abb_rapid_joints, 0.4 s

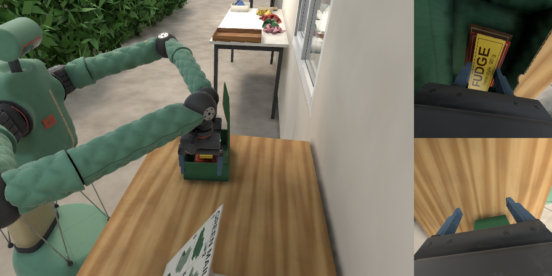R joints 110 55 -97 95 -79 98 -48, 807 -376 183, 0 0 -100, -100 2 0, 99. L joints 107 18 -105 89 106 -80 -23, 809 -76 72, 1 0 -100, -100 2 -1, 49. Torso joints 462. Base. Camera 865 -1099 753, -5 85 -53, 100 5 0
T_ROB_R: MoveAbsJ [109.5,54.8,-96.7,94.8,-78.6,97.8,-48.5], vmax, fine, tool0;
T_ROB_R: g_MoveTo 99.1;
T_ROB_L: MoveAbsJ [107.0,17.6,-105.0,88.8,105.8,-80.4,-23.5], vmax, fine, tool0;
T_ROB_L: g_MoveTo 49.2;
Set_torso [461.9];
Set_base [0.0,0.0,0.0];

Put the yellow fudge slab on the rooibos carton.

T_ROB_L: MoveAbsJ [106.1,17.6,-105.2,89.0,105.0,-79.9,-23.2], vmax, fine, tool0;
T_ROB_L: g_MoveTo 66.2;
